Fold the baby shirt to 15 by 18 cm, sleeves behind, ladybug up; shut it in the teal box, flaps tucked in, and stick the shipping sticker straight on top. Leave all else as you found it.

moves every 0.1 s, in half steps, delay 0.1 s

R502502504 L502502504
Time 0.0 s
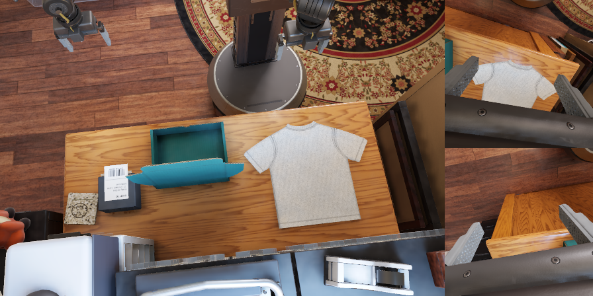C573 R387735405501600500599499515110e396648468 L546716381500600500599500516110e597619422

B505500504
B516500514
B531501526
R503502491 L504506493 B545502538
B553502544
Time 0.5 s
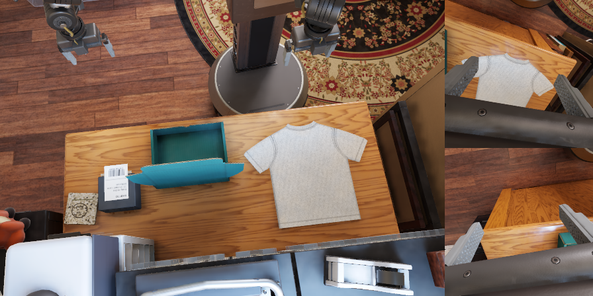C573 R392735389501600499598499521110e398649456 L553716375500600499598500521110e600619418

B557502546
R502500504 B555502545
B548502541
B536501530
R503496508 B522501517
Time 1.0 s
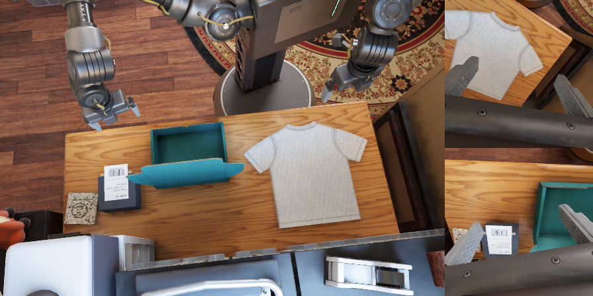C573 R415736337501600500593499537110e410648405 L576717350500600500593500537110e616619402

hold
hold
hold
hold
L503504497
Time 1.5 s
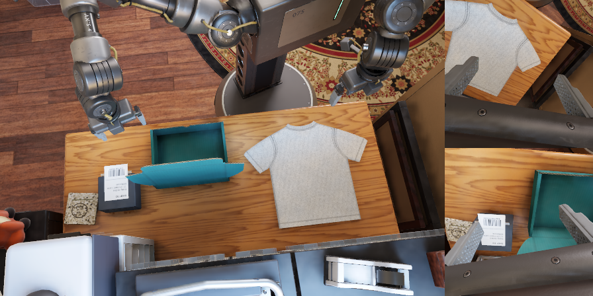C573 R418735333501600500592499538110e414648396 L579716348500600500592500538110e621619399

hold
R523490502
hold
hold
hold
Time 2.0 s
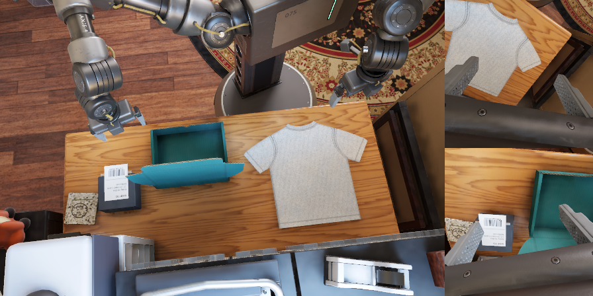C573 R419735333500600500592500538110e415646395 L580717348500600500592500539110e625619399

R493506504500500500500 L503504500500484500496
R490508505 L511508497500468500492
L521508498499462499500
L530510498500462497496
L538514494500462500500
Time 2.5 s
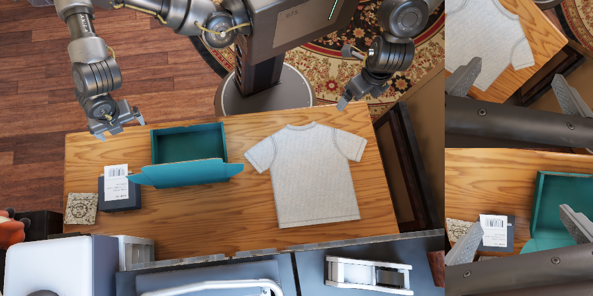C573 R417736333500600500592500538110e414647395 L583718347500600500582500557098e628620398

L544516491500460503496
L539516493500460500500
L530516495500462500496
L522516494499462499500
L521516495499462499496
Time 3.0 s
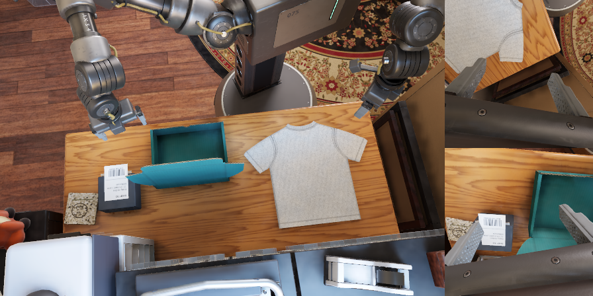C573 R419735333499600500592501539110e415646395 L592722345499600500557500582090e634624395

L523518496500462500500
L527520495500462500496
L529522492500462500500e466512471
L527522492500462500496e464510472
L520522494500462500500
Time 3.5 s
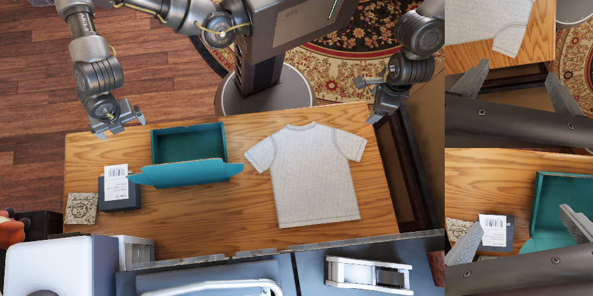C573 R418735334499600500592501539110e415646395 L597726343500600500525500597078e639627392

L515522492499462499496
L515522492499462499500
L517524491500462500496
L515524492500462500500
L512526492500462500496
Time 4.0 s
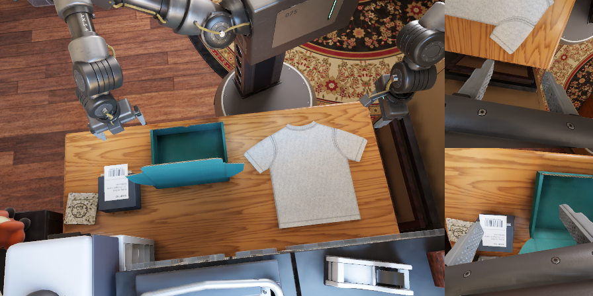C573 R418735334500600500592500538110e415646395 L600732340500600500490500599070e642632388

L510526490500462500500
L508528491500460500496
L508532491500460500500
L510536490499462499497
L510540490499462499500
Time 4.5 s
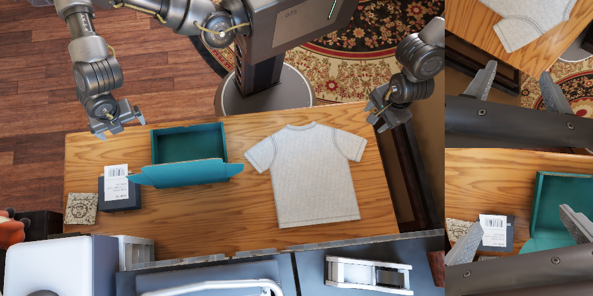C573 R418735334500600500592500538110e415646395 L602739338500600501455499590059e645638383

L508542488499462501496e460526460
L508546488499462501500
L508546488500462500496
L510548490500462500500
R506500500500500500490 L507548490500462500496
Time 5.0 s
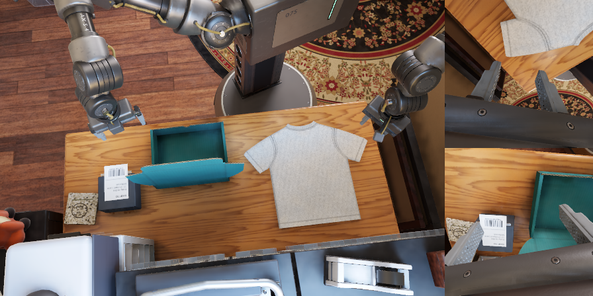C573 R418735334499600500592500538110e415646395 L603750335500600501427499569051e646646377

R507500501500496500500 L507550490499460499500
R510502504500492500479 L507550490499460499496
R513504507499490499500 L508548491500462500500
R514506508500490497490 L507546493500462500497
R517506511501490499500 L505544494500462500500
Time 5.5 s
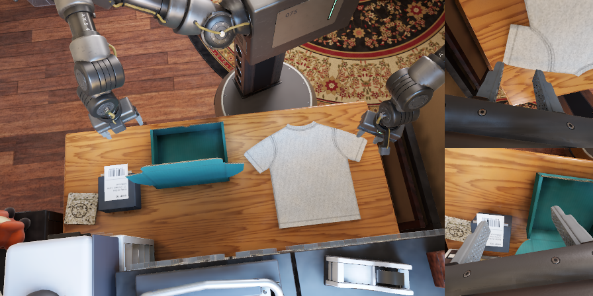C573 R419736334500600500590500543082e415646396 L605763332500600501408500539040e647657370

R522508512500490500489 L505542494497462500496
R523510513500492500500 L505540494499462501500
R525512518500492500490 L504536496500462500496
R527512517500490500500 L504532498500462500500e457522473
R529514519499490499489 L503530500499464499500
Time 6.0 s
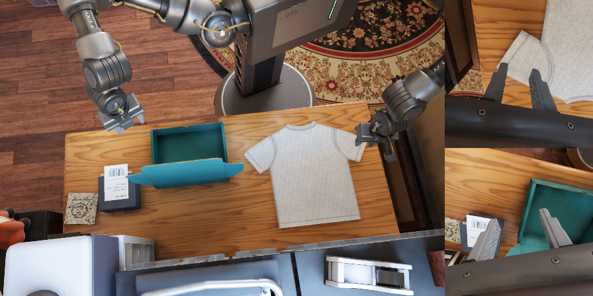C573 R423738338499600500586501551058e414647397 L605773330500600501400500504032e649667366

R529514519500490497500 L503524500499476499500
R530514520501490499490 L501522501
R532514522500490500500 L503520500
R533516520500492500489 L504518501
R532514522499492499500 L503516503
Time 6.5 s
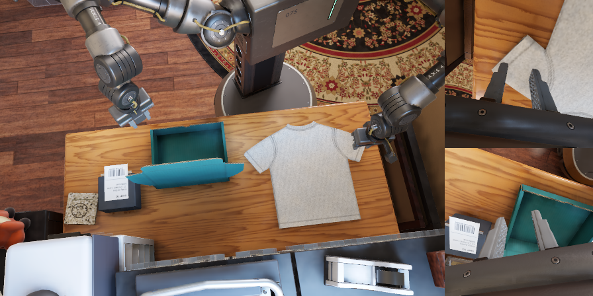C573 R429742343500600500581500559030e413648399 L605778330500600500401500490032e648671364

R530514520500490497500 L501514501
R522508512
R513502504500498500500 L503504500
hold
hold
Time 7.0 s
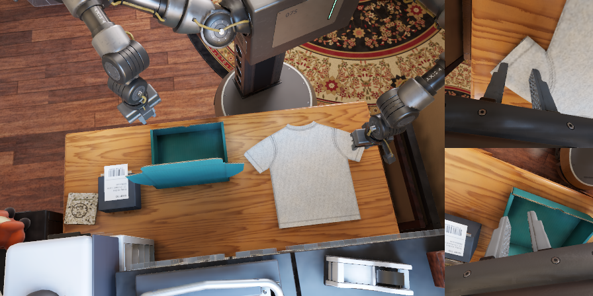C573 R433745346500600500578500563026e412649400 L605780330500600500400500490032e648673364

hold
hold
L504502501
L506504503
hold
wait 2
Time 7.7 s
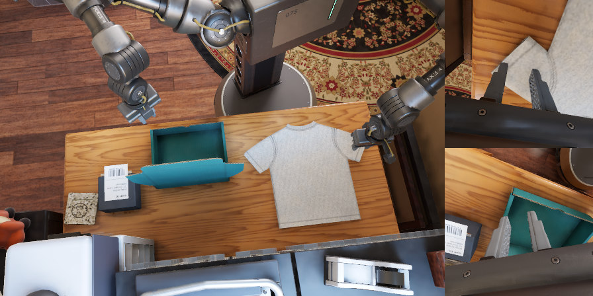C573 R433745347500600500578500563026e412649400 L606781330500600500400500490032e649673364

R507500498
R513502498500500497500
R523508496500500492500
R532514495498498487500e476548491
R544520491498498485500e467562488
R555524488498496479500e465570484
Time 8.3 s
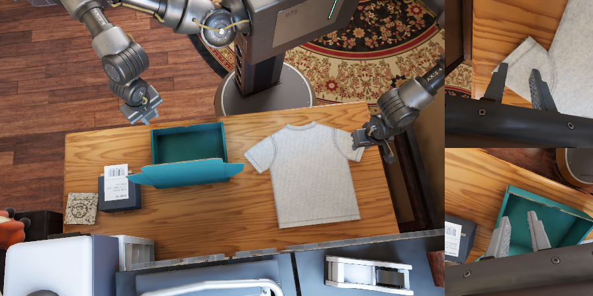C573 R436747346505600500578497563026e411652399 L606781330500600500400500490032e649673364

R567524484499494475500e464576480
R580522482499492472500e465584473
R593520480500490467500e468588467
R603516478499486466500e473590461
R611510478499484466500e480588454
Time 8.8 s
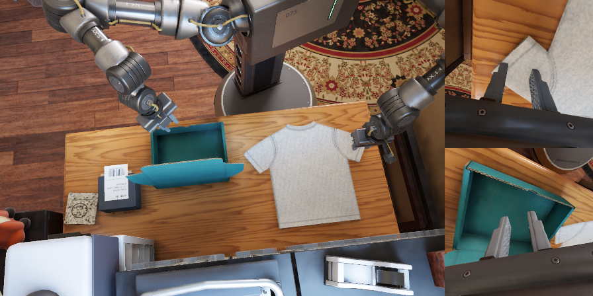C573 R453753342527596500571480568026e403671393 L606780330500600500400500490032e649673364

R618500479499480466500e491582445
R622488480499476466500e499576439
R625478483499472469500e505566431
R626468489499468472500e514550423
R620462494496466475500e523534428
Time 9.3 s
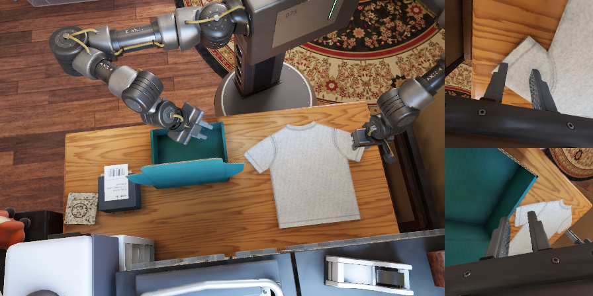C573 R481752336554584507548463580026e401693374 L605780330500600500400500490032e649673364

R613456502495464479500e526522428
R604452509495464485500
R594448514494464489500
R581450518493466493500e534482449
R570452522493466499500e532466456
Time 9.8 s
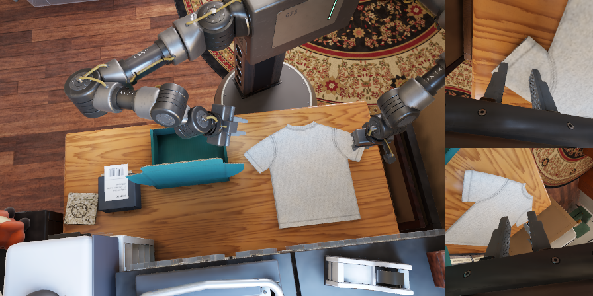C573 R509741337562575522514461591026e413697346 L606781330500600500400500490032e649673364

R559454525492468503500e529458466
R550456525489470506500e526454475
R540460524488474508500e521450487
R529470524489478509500e515458495
R518474522490480510500e513460501
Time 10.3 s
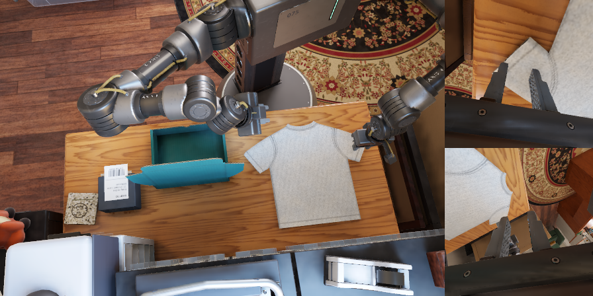C573 R523729342552579532489469595026e428682330 L606781330500600500400500490032e648673364

R509478519490484510500e509462505
R502482518490488507500e506468508
R495486517492490506500e506474505
R489490515493494504500e511478500
R485494510494496503500
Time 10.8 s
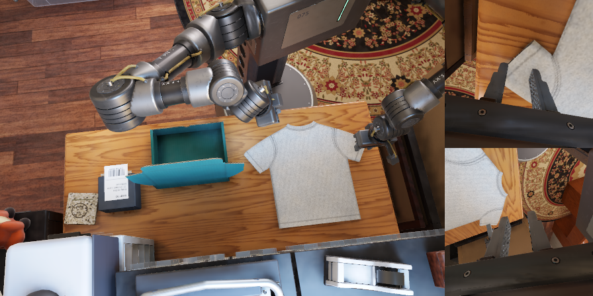C573 R529723345540586532478475594026e433670330 L608781329499600500400499490032e645672363

R490496507 L493498504
hold
hold
hold
R528502493493488504500
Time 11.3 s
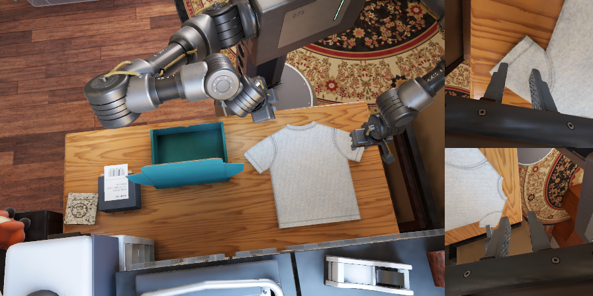C573 R525723346539587530477478595026e435667330 L605780330501600500400501490032e645672363

R538506483485476508500
R544508476483470509500
R546510474483470509500
R544512473482472508500
R540516472482472508500
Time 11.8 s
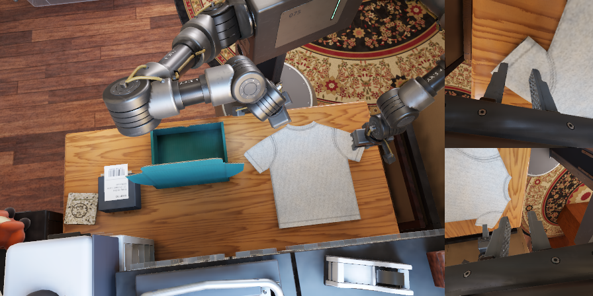C573 R532724341528592527460485590026e452659322 L606781330500600500400500490032e647673363

R536516470482472508500e550486487
R530518471483470506500e555486488
R524518471482470505500
R519518471482472505500
R529518469482472505500
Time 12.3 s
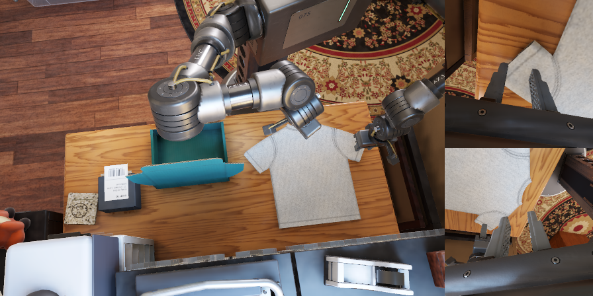C573 R544728332515597519438494578026e468653319 L607781329499600500400499490032e645672363

R543520466483472506500
R554522463485470505500
R557526460487470505500
R557530457489468503500
R554534454490468502500e579514492
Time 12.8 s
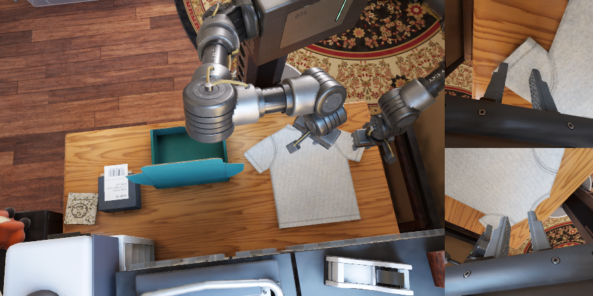C573 R554733322507599508419500559026e487652316 L606781330500600500400500490032e644672363

R551534452490470502500 L493498504500500500500
R553536449489470500500
R562542448490468502500
R563546447490468502500
R559546448490470502500
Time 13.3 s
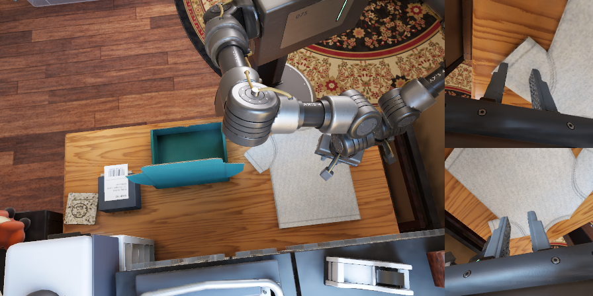C573 R569743308503600501406502533026e507655315 L606780330500600500400500490032e644672363

R554544451487470502500
R548544454487468502500
R545546457489468500500
R541548462490468502500e568542509
R534546466490472502500e563542509 L500504503
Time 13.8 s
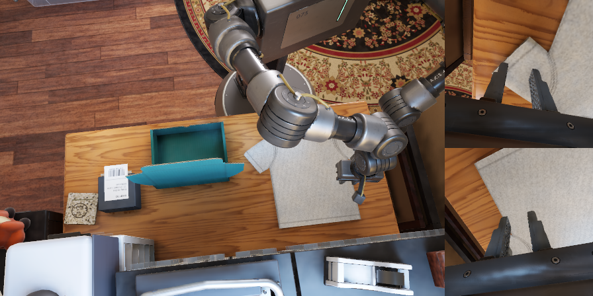C573 R583754294501600493400501504026e525663316 L606780330500600500400500490032e644672363

R527544474493482502500e555544508 L500504503
R523542478 L502504504
R521544481 L503506503
R519546482 L503508503
R518546484499500499500e538572500 L501508501
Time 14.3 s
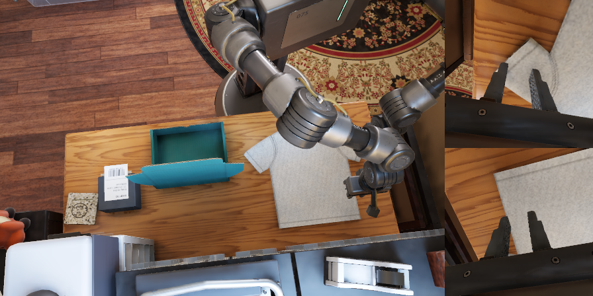C573 R591766286500599489400499490026e536671318 L606781330500600500400500490032e644672362

R516546485 L501508501
R511548488 L503508503
R510548490e537572507 L504510501
R505546494 L503510503500500503500
R503546497 L503510503
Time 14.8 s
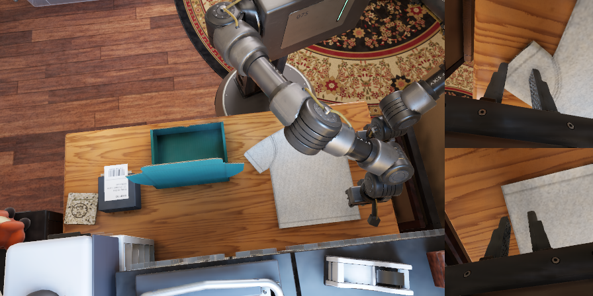C573 R596778281501599489400500490026e541684318 L607783329500600500400500490032e645674362

R500530500 L502506504500500500500
L500502503
hold
hold
hold
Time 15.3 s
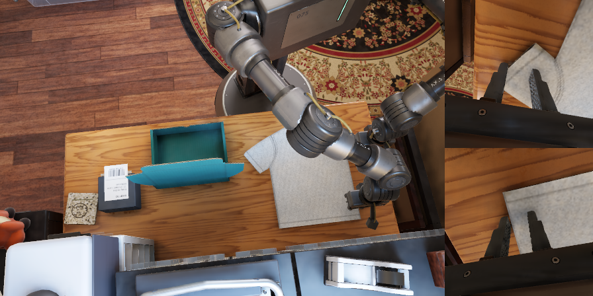C573 R597784280501599488400500490026e543690318 L608784329499600500400499490032e646675362

hold
R493502507 L499502504
R490504510 L496500504
L496500504
hold
hold
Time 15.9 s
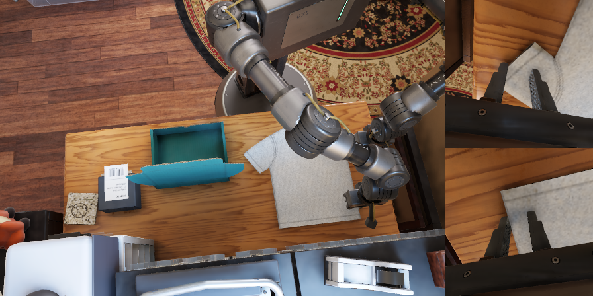C573 R596784281501599488400500490026e543690317 L607784329499600500400499490032e645675362

R495504509 L496504507
R493508510503500500500 L492508509
R495510509 L492510509
R495510506 L495508506499500499500
R495508506 L496508504
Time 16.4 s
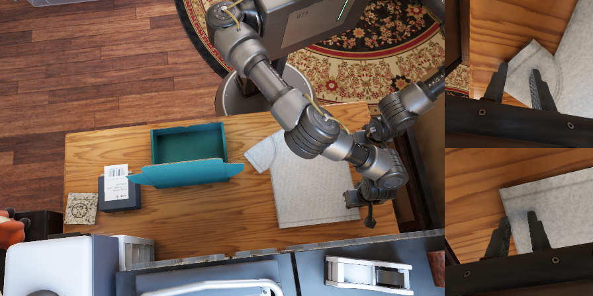C573 R596785281501599490400500490026e542690317 L606786330499600500400499490032e645676362

R495508506 L499508504
R495508506 L500506503
R495508506 L500506503
R495508506 L500506503
L500506503
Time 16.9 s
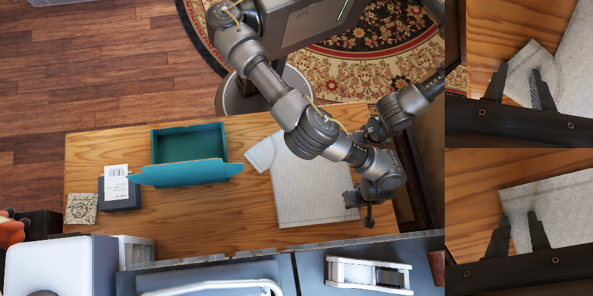C573 R596787281501599490400500490026e542691317 L606787331500600500400500490032e644677361

L500506503
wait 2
L497506503500500500495
R495508506501502501495 L496506502500500500490
L494506503500500500490
R492508506501500501490 L494506503500500500495
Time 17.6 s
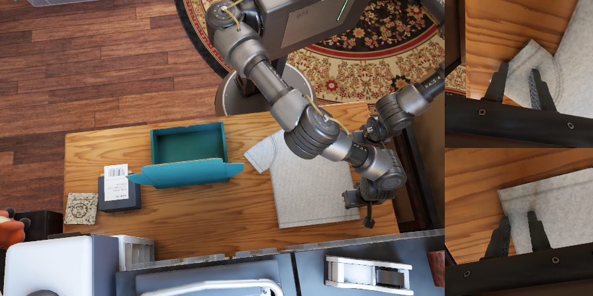C573 R596787281501599490400500490026e543692317 L606787330500600499400500490024e644677361

L494506503
R492508506500500500497 L493506502501500501492
R490508505 L493506502
R490508505500500500497 L494506503500500500497
R490508505 L494506503
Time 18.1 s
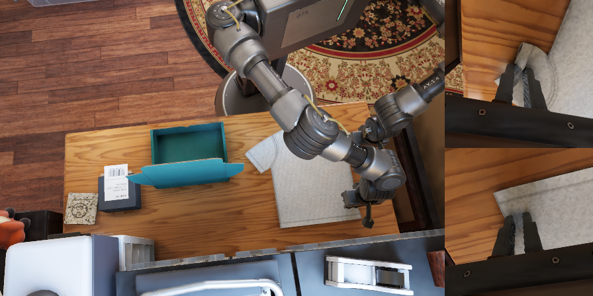C573 R595787281501599490400500490013e542691317 L605787330500600500400500490014e643677360

R490508505500500500497 L493506502500500500497
R490508505 L492506503
R490508505501500501497 L492506503501500501497
R490508505
R490508505501502501505 L494506503500500500503
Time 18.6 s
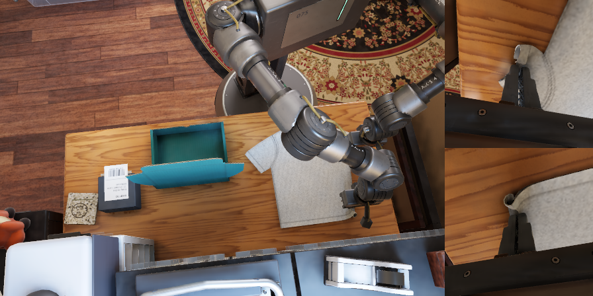C573 R594787281501599490400500490001e540691316 L603787330500600500400500490004e642677360

hold
R493508504500500500500
hold
R493508504500500500495
hold
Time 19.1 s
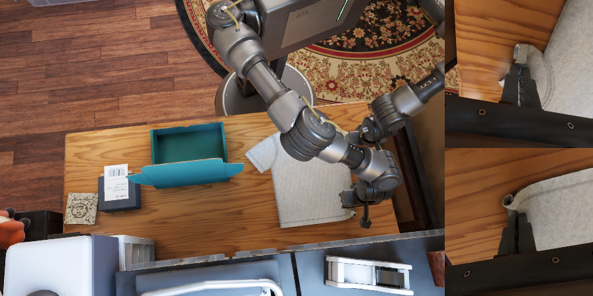C573 R593787281501599490400500490002e540691316 L603787330500600499400500490004e642677360

hold
R496508504
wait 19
R495508506
hold
hold
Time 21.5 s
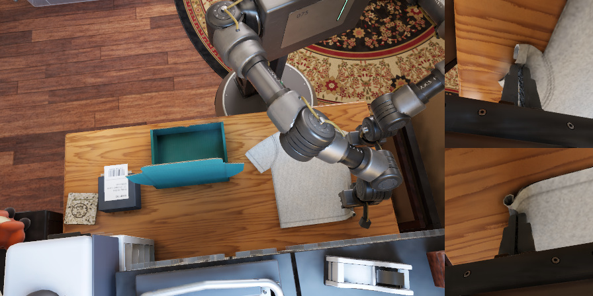C573 R593787281501599490400500490001e540691315 L603787330500600499400500490004e642677360

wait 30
R495502506501500499500 L497490503
R493498507501500496500 L494476503499500501500
R492492506501500493500 L490468502
R492490506501500493500 L485468502499500501500
R492490503501500493500 L479472502499500501500
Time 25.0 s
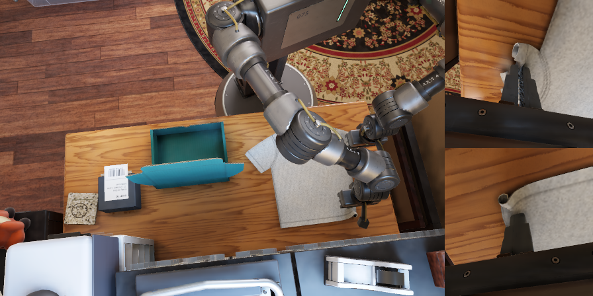C573 R593786282504599490401503490000e536690314 L602783330500600499400500490004e642674361

R492492503500500494500 L479476502
R492496503 L486486500
hold
hold
R499500504 L502500504
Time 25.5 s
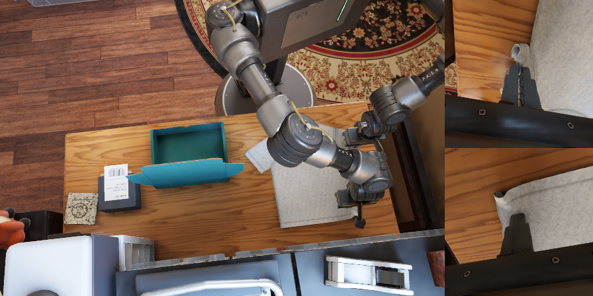C573 R591784282508599490401507490000e532688312 L598778330499600498400499490004e640671361

L500500503
hold
R496500504500500500511
R493486504500500497500 L489496503
R489468503501500496522 L476488502497500500500
